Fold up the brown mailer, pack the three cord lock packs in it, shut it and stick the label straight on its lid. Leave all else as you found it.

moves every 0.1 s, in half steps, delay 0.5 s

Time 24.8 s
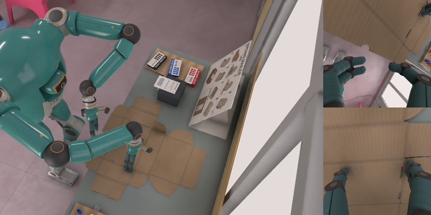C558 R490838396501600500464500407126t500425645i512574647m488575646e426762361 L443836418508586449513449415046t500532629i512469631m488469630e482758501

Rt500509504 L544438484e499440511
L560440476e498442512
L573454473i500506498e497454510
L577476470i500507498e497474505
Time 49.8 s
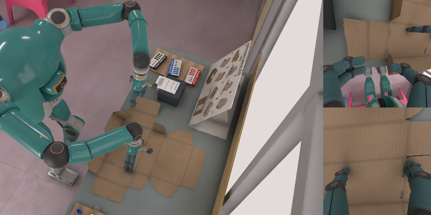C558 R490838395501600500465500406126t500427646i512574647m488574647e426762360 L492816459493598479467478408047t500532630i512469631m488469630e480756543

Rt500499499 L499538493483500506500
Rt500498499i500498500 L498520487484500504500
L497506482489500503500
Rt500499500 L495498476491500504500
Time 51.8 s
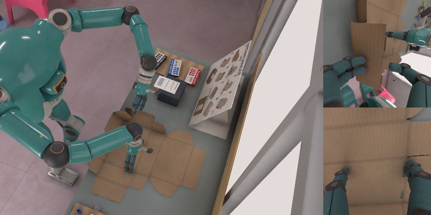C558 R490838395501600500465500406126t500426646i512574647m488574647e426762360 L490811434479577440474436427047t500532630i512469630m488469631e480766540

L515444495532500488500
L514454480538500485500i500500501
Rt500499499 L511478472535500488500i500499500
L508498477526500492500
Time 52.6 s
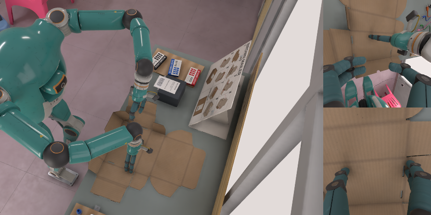C558 R490838395501600500465500406126t500426646i512574647m488574647e426762361 L491798424487592463469461413046t500532630i512470631m488470631e483751518

Rt500500501 Lt500501502i500498502m500498502
Rt500501501 Lt500510510i500489510m500489510
Ri500498501 Lt500525516i500474516m500473516
Lt500532514i500468514m500468514
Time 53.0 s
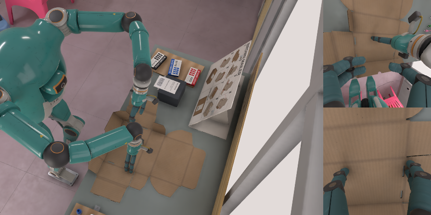C558 R490838395501600499465500406126t500425645i512574647m488574647e426762361 L491799423489594468469466411046t500532630i512469631m488470631e483750514

Lt500528507i500474507m500473507
Ri500498502 Lt500519500i500486501m500486501
Lt500510498i500491499m500491499
Rt500501501
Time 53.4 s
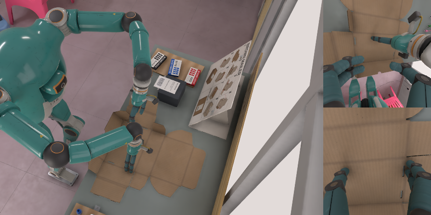C558 R490838395501600500465500406126t500425646i512574646m488574647e426762361 L491798423489594468469466411070t500543640i512457641m488457641e483750514

hold
R495528504t500508500i500491500m500488501 Lt500491500i500509500m500509500
R494514503t500511500i500488500m500487501 Lt500487500i500512500m500512500
R490484497t500512500m500487501 Lt500488500i500511500m500511500
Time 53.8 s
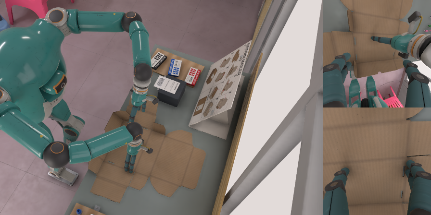C558 R490838395501600500465500406126t500426646i512574647m488574646e426762360 L491798423489594468469466411126t500573646i512430647m488430647e483750514

R487442483t500513501i500486501m500486501 Lt500495501i500499500m500499500
R479416465t500509500i500488500m500488500 L498506496502500497500t500490503i500508502m500508502
R463424444t500506500i500489500m500489500e454450451 L492518493508500491500t500501499i500504499m500503499
R445446434504502500500t500505500i500489500m500489500e436462438 L488538489518498480500t500501498i500502499m500502499
R433458436512502495500t500505499i500488498m500489498e416472429 L483560481529496466500t500502498i500500499m500500499
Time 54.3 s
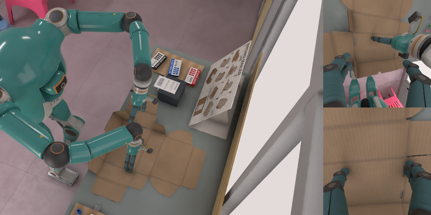C558 R490838395500600500465500406120t500430645i512568646m488568646e426761360 L491799423489594468469466411111t500564646i512437647m488437647e483750515

R416468457524504491500t500507500i500489495m500489494 L481572477531498462500t500490501i500507501m500507501
R397478483536508486500t500508500i500488489m500488489 L481578477524498470500t500499500i500501500m500501500
R388486503543512481500t500509499i500488486m500488486 L488578481515498481500t500492501i500506501m500506501
R386488511546512480500t500509495i500496493m500496493 L494574483508498491500t500504499i500497499m500497499
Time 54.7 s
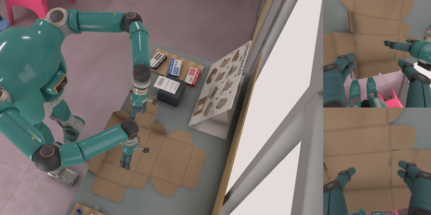C558 R483822386501600500464500407093t500442646i512553647m488553647e416752349 L491801422494596472468471410100t500559647i512442648m488442648e483749511

R393502518544512479500t500509492i500496494m500496494 L497570485
R405526529539516481500t500510488 L497570485m500497499
R418552539532518484500t500510490i500500499m500500499 L496560486
R430570545527520485500t500513497i500494498m500494498 L498540492
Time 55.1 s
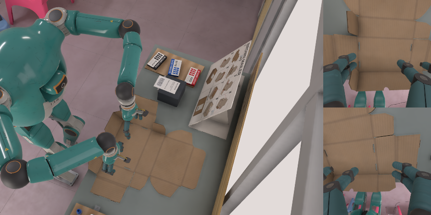C558 R464815379510597520461522411069t500450646i512537639m488537639e387749332 L488816418517598491466497406095t500556646i512445647m488444647e480750496

R458574538521518487500t500497502i500500499m500499500 L500522496
R496566519517514491500t500499498
R525550500509508496500t500501498i500497499m500497499e526532494
R533530491t500511495i500491497m500492497e530522496
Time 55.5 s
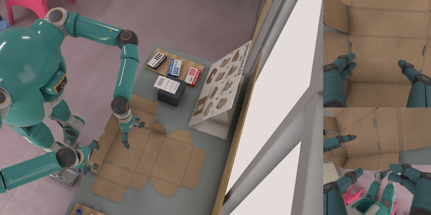C558 R442817385528585545458553427050t500464635i512531631m488531631e359747328 L487831414520598493467500406099t500559646i512442647m488442647e479758490

R526512492t500500498i500501500m500501500e522512498
R512504495i500504501m500505501 Le500494500
Rt500494499i500506502m500506502
Rt500495499
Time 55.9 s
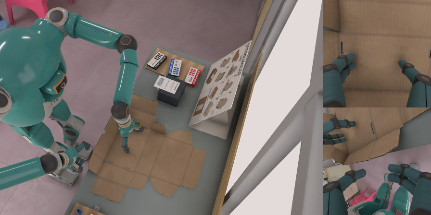C558 R436831391541575553454567441046t500467633i512530630m488529631e357752327 L487835414520598493467500406100t500559646i512442647m488442647e478760490

hold
Rt500499500
Rt500501501
L497500501
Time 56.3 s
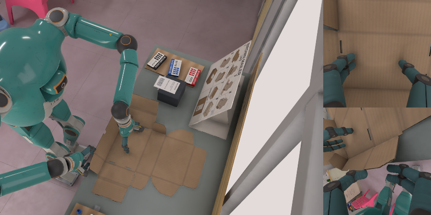C558 R441833390541574553454567441042t500470630i512529630m488529630e359753327 L487835414520598493466500406100t500559646i512442647m488442647e478759489

R500502500t500502501
hold
L500502500
hold
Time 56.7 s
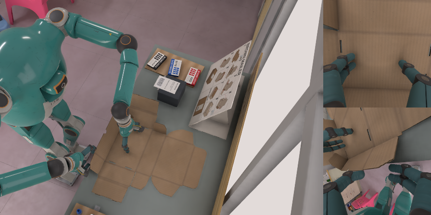C558 R441833390541574553454567441047t500466629i512531631m488531631e360753327 L487835414520598493467500406100t500559646i512442647m488442647e478759490

hold
L500506500
L500512500
Rt500501500 L500518500
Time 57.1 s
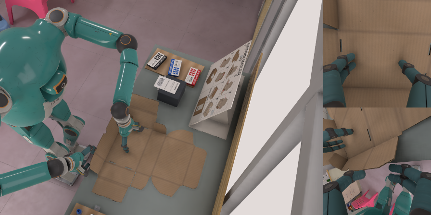C558 R441833390541574553455567441046t500468630i512531631m488531631e359753327 L487835414520598493467500406100t500559646i512442647m488442647e478759490

L500522500
L501526503
L501530505
L501532505m500503502
Lm500504502
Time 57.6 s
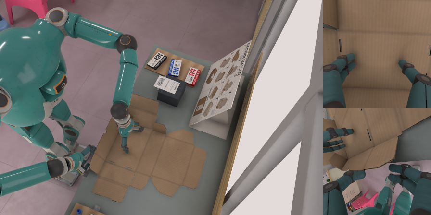C558 R441833390541574553455567441046t500468630i512531631m488531631e360753327 L486835413520598494467501406101t500559646i512442647m488441646e478759489

Lm500504503
L501534505m500505503
hold
L501534505t500501501m500506503
Rt500499500 Lm500507503
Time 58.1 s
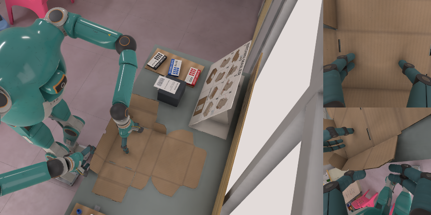C558 R440833390541574553454567441045t500468630i512531631m488531631e360754327 L486835413520598494466501406101t500559645i512442647m488439645e478759488

hold
R506498497500498500500 Lm500508503
R520492493497494501500
R538482490495488504500 L501534505
R559468485495484504500 Lm500509503
R574458487498480503500
R579460503499478502500
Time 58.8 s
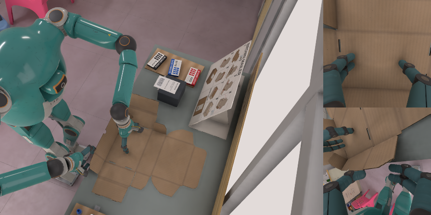C558 R441833390541574553455567441045t500468629i512531631m488531631e360754327 L486835413520598494466501406101t500559646i512442647m488440646e478760488

R576470525500478500500 Lm500509503
R562486549500476500500i500498499 Lm500510503
R543500561500478500500
R522512566501486498500e553512516
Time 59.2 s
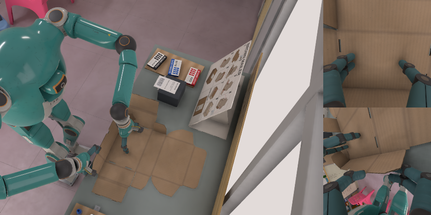C558 R451827388533577555460564434046t500468629i512532631m488531631e368756327 L486835413520598494467501406101t500559646i512442647m488440646e478759488

R501520563500494500500e533506512 Lm500511503
R487524550500498500500
R484524537m500499500
R486522524 L501534503m500511503
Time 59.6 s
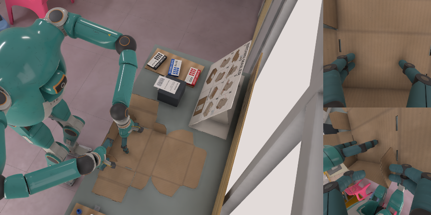C558 R463823397523577560472564429047t500468630i512531630m488532631e384761330 L486835413520598494467502406101t500559646i512442647m488440646e478759488

R493512512
R503486499 Lm500512503
R515458486499500502500m500499500
R531430462492500502500 Lt500499500
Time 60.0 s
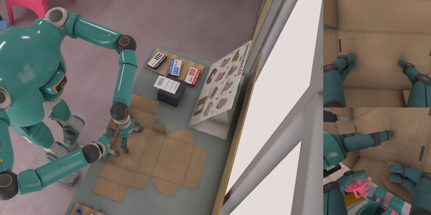C558 R461827408521577561475564428046t500468630i512531630m488531631e389763332 L486835413520598495467502406102t500560646i512442647m488441646e478759488

R542420443485500505500
R546442423476500509500 Lm500513503
R548472408470500513500
R547498398464500514500e537472519 Lt500499500
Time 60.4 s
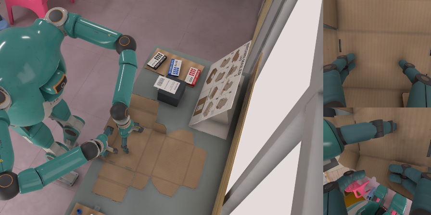C558 R461824409521577560475564427046t500468630i512531630m488531631e389761332 L486835413520598495467502406101t500560646i512442647m488441647e478759488

R546514395463500513500m500501500 Lm500514503
R553534406468500512500
R562554420472502509500
R569570436475502507500 Lm500515502
